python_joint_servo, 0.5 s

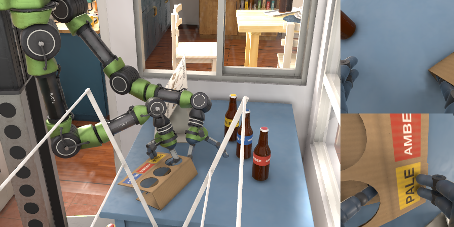R joints -16 -3 111 -20 -91 -131, 434 -129 838, -20 15 -97, -78 57 25, 57, tips 0 -38 136, 12 36 137, -12 38 138. L joints -25 33 55 39 -91 24, 620 -146 837, 37 -49 -79, -92 -28 -26, 126, tips 0 73 145, 12 -71 146, -12 -71 146. Torso joints 637. Camera 458 -1431 1730, 1 89 -46, 100 -3 -3
right.servo_j([-0.281, -0.050, 1.933, -0.347, -1.595, -2.290])
right.gripper.move(0.057)
right.move_thumb(0.000, -0.038, 0.136)
right.move_index(0.012, 0.036, 0.137)
right.move_middle(-0.012, 0.038, 0.138)
left.servo_j([-0.430, 0.568, 0.964, 0.681, -1.592, 0.416])
left.gripper.move(0.126)
left.move_thumb(0.000, 0.073, 0.145)
left.move_index(0.012, -0.071, 0.146)
left.move_middle(-0.012, -0.071, 0.146)
torso.move(0.637)

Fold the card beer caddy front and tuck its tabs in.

right.servo_j([-0.400, -0.127, 1.981, -0.548, -1.496, -2.168])
right.gripper.move(0.020)
right.move_thumb(0.000, -0.029, 0.129)
right.move_index(0.012, 0.015, 0.131)
right.move_middle(-0.012, 0.016, 0.131)
left.servo_j([-0.447, 0.548, 0.979, 0.631, -1.554, 0.421])
left.gripper.move(0.112)
left.move_thumb(0.000, 0.065, 0.148)
